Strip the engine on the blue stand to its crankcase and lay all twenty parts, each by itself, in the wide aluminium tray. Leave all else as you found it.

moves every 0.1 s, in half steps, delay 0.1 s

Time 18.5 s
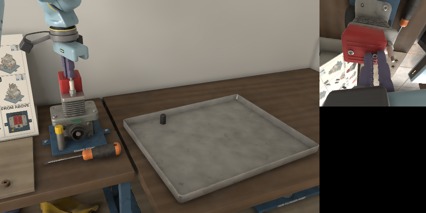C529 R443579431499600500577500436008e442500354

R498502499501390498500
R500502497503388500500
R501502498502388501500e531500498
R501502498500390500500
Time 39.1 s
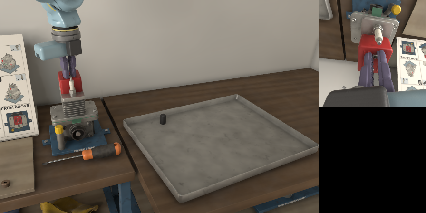C529 R444579431500600500436500423008e431501355

R496502502500386500500
R496502502500388500500
R497502500500390500500
R497502500500392500500
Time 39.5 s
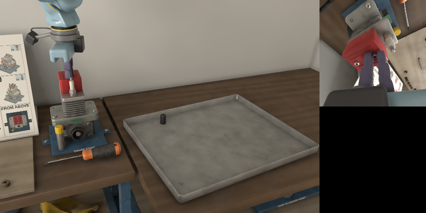C529 R444579431500600500516500401008e437500355

R497502500500392500500
R498502499502388501500
R498502499502388501500
R498502499501388498500
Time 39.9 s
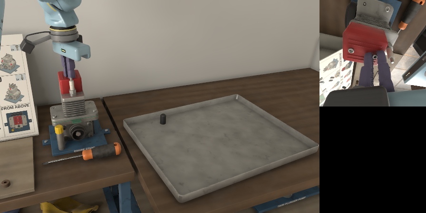C529 R443579431499600499583500444008e442500354

R498502499503388500500
R500502497502388501500
R501504498500390500500
R501504498500390500500
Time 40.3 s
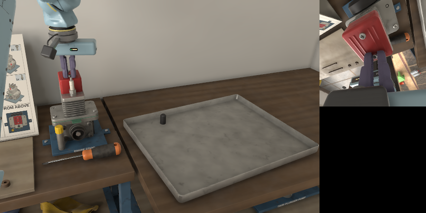C529 R443579430500600499594500533008e448499354

R501504498502388501500e533502499
R503504500502390501500
R503504500500392500500
R503504500500392500500
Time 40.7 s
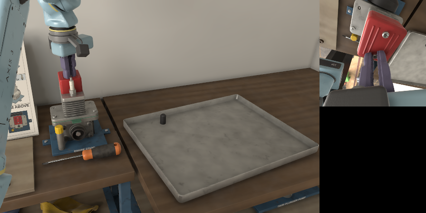C529 R443579429500600500548500588008e453500353

R503504500500396500500
R502504501500394500500
R503504502499394502500
R503504502499394502500
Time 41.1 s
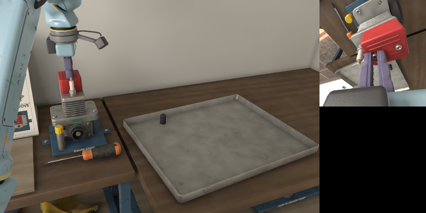C529 R444579429500600500462500593008e459501354

R502504501499408502500
R502504501499448502500
hold
R500504500500498500500
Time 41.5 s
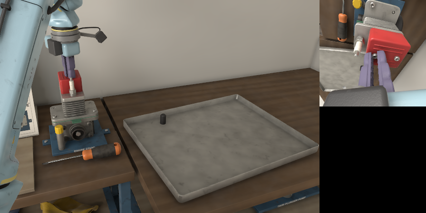C529 R445579430500600500427500568008e462502354

hold
hold
R500504500500502500510
R500504500500502500508
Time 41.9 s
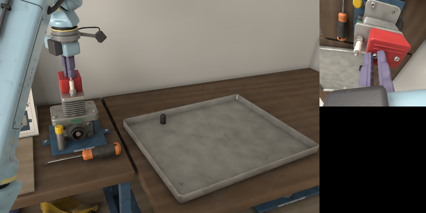C529 R445579430500600500426500567008e462502354

hold
hold
R498504499499514502500
R498504496499554502500
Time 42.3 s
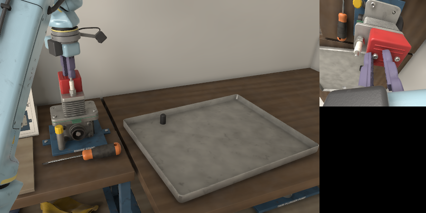C529 R445579429500600500427500568016e463502354

R498504496500590500500e485494494
R496502495500606500500
R495502497500606500500
R494502498498608499500
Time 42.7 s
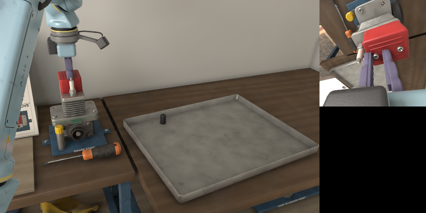C529 R444579429499600500493500600016e458500353

R493502500498606499500
R493502503500608500500
R496502502500608500500
R498502503500610500500
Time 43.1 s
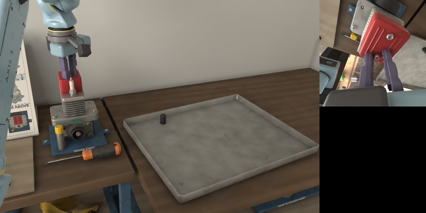C529 R443579429500600500558500581016e453500353

R497502505500612500500
R498502506499612502500
R497502508499612502500
R500502507498612499500
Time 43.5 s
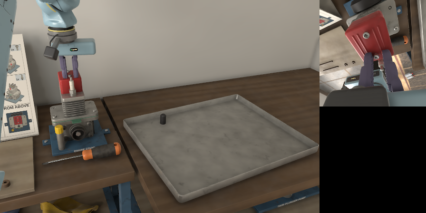C529 R442579430499600500600501501016e446499353

R501502506498610499500
R501502506500612500500
R504502505500610500500
R504502505499612502500e484504506
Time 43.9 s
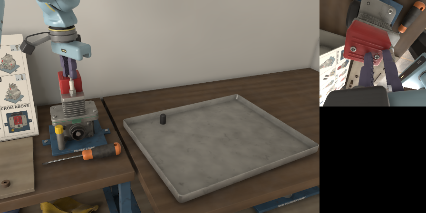C529 R443579431500600500568500427016e440500354

R504500505499610502500
R508500503500612500500
R506500499500614500500
R506500499500614500500
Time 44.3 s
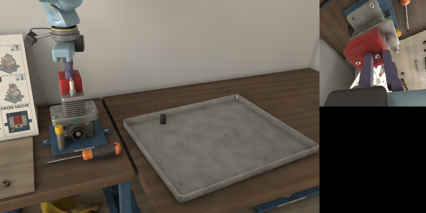C529 R444579432500600500503500400016e437501355

R507500497500618500500
R505500496500616500500
R505500496500616500500
R503500495500608500500
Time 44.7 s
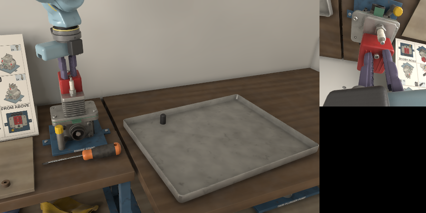C529 R445579431500600500419500442016e429502355

R499500494500568500500
R497500498502524501484
hold
hold
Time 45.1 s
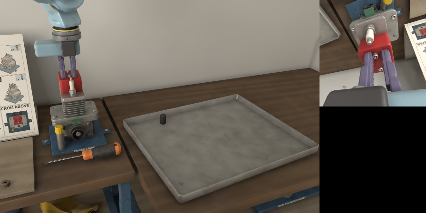C529 R445579431500600500405500469011e426502355

hold
hold
hold
R500500500500492500500
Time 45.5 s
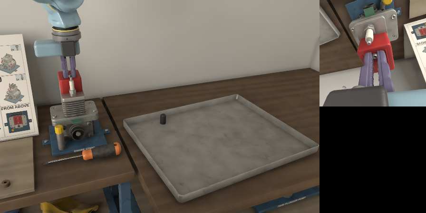C529 R445579431500600500405500469008e427502355

R500500500500452500500
R499500502500410500500
R499502502500388500500
R499502502500384500500
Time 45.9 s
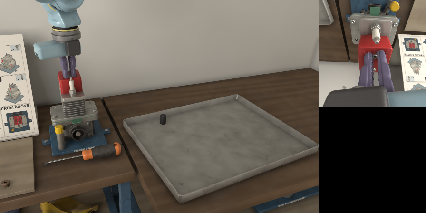C529 R444579431499600500428500430008e429501355

R499502502501386498500
R499502502501388498500
R497502500501390498500
R497502500501388498500
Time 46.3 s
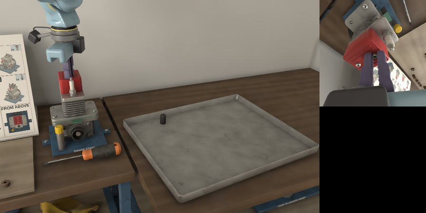C529 R443579431499600500505500400008e436500354

R497502500501390498500e533498499
R500502500500388500500
R500502500500388500500
R500502500501392498500
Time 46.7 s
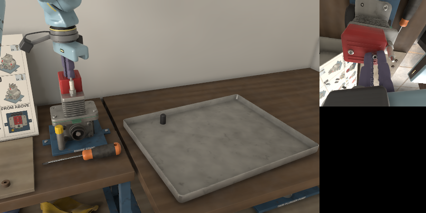C529 R443579431499600499577500436008e442500354

R500502500503390500500
R500502500503388500500
R500502500503388500500
R500504500502388501500
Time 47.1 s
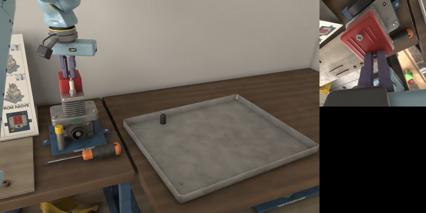C529 R443579430500600499599500513008e447500354

R500504500500388500500
R502504501502390501500
R502504501502390501500
R502504501502390501500
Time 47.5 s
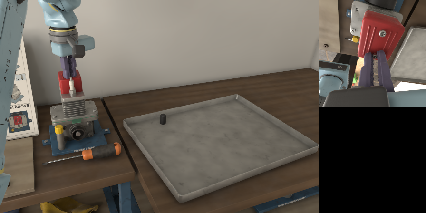C529 R444579429500600500548500588008e454500353

R502504501500394500500
R502504501500394500500
R502504501502394501500
R502504501499394502500e534510504
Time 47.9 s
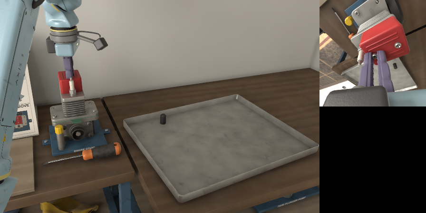C529 R444579429500600500481500598008e457500353

R502504501499396502500
R500502503499424502500
R500498500500468500500
hold
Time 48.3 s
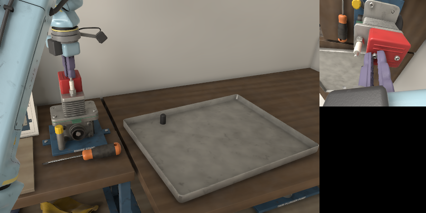C529 R445579430499600500427500569008e463502354

hold
hold
R498488499
R498472499
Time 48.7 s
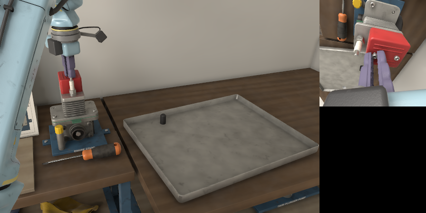C529 R445578430500600500427500568008e463502354

R500450500
R500438500
R503440500
R510454497500504500500
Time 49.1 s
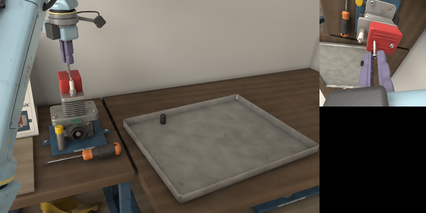C529 R445567430500600500427500568008e462500352

R536476491501514498500
R566496480503524495500
R595516474506536492500
R611530468508548489500
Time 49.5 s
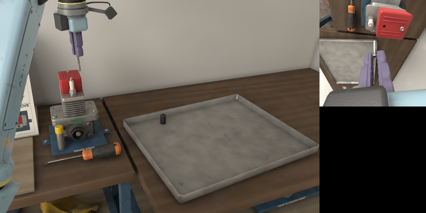C529 R455563427502600502436500577008e462497347

R615536469508554486500
R616538467506558485500
R614542468504562483500
R613546465503566482500
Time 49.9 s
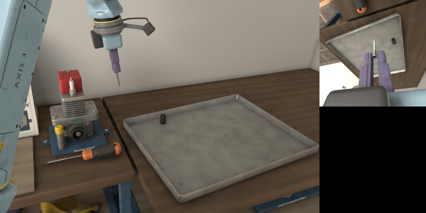C529 R479571420514599504473500596008e466495341

R612548467501568481500
R612550467498568479500
R609552467495568479500e532528535
R608556466494568481500
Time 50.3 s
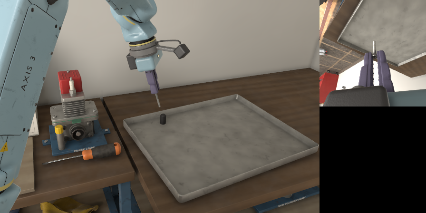C529 R507583412528596491530501595008e472499346

R605558469492564484500
R604560468489564485500
R599564472488560486500
R595570474489556487500
